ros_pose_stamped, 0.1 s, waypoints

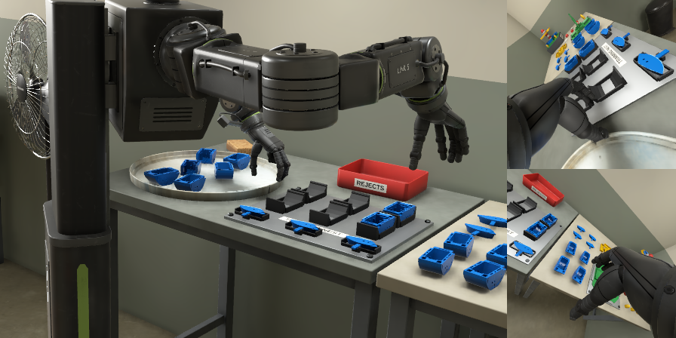R 449 -310 252, 0 0 -100, 91 42 0, 81, tips 13 -10 103, 18 89 104, 3 90 105, -11 90 102, -24 88 86. L 367 254 68, 1 0 -100, -67 74 -1, 58, tips 12 -4 105, 20 -75 105, 5 -75 105, -8 -33 55, -18 -33 50. Base. Camera -223 -1319 553, 32 91 -27, 95 -32 4
right_pose: {position: {x: 0.4486, y: -0.3101, z: 0.2520}, orientation: {x: 0.539, y: 0.842, z: 0.002, w: 0.001}}
right_gripper: {position: 0.0806}
right_thumb: {thumb_x: 0.0125, thumb_y: -0.0104, thumb_z: 0.1033}
right_index: {index_x: 0.0177, index_y: 0.0890, index_z: 0.1043}
right_middle: {middle_x: 0.0033, middle_y: 0.0896, middle_z: 0.1053}
right_ring: {ring_x: -0.0105, ring_y: 0.0899, ring_z: 0.1022}
right_little: {little_x: -0.0237, little_y: 0.0879, little_z: 0.0858}
left_pose: {position: {x: 0.3672, y: 0.2535, z: 0.0680}, orientation: {x: -0.357, y: 0.934, z: -0.002, w: 0.005}}
left_gripper: {position: 0.0580}
left_thumb: {thumb_x: 0.0124, thumb_y: -0.0041, thumb_z: 0.1046}
left_index: {index_x: 0.0200, index_y: -0.0747, index_z: 0.1053}
left_middle: {middle_x: 0.0054, middle_y: -0.0748, middle_z: 0.1055}
left_ring: {ring_x: -0.0079, ring_y: -0.0335, ring_z: 0.0554}
left_little: {little_x: -0.0179, little_y: -0.0331, little_z: 0.0497}
base: {forward: 0.0000, left: 0.0000, turn_left: 0.000}

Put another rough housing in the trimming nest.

right_pose: {position: {x: 0.4487, y: -0.3110, z: 0.2514}, orientation: {x: 0.541, y: 0.841, z: 0.001, w: 0.002}}
right_thumb: {thumb_x: 0.0125, thumb_y: -0.0103, thumb_z: 0.1033}
left_pose: {position: {x: 0.3109, y: 0.2936, z: 0.0680}, orientation: {x: -0.338, y: 0.941, z: 0.000, w: 0.003}}
left_gripper: {position: 0.0585}
left_thumb: {thumb_x: 0.0118, thumb_y: -0.0046, thumb_z: 0.1046}
left_index: {index_x: 0.0200, index_y: -0.0751, index_z: 0.1053}
left_middle: {middle_x: 0.0053, middle_y: -0.0750, middle_z: 0.1055}
left_ring: {ring_x: -0.0080, ring_y: -0.0335, ring_z: 0.0556}
left_little: {little_x: -0.0178, little_y: -0.0331, little_z: 0.0493}
base: {forward: 0.0006, left: -0.0001, turn_left: 0.000}
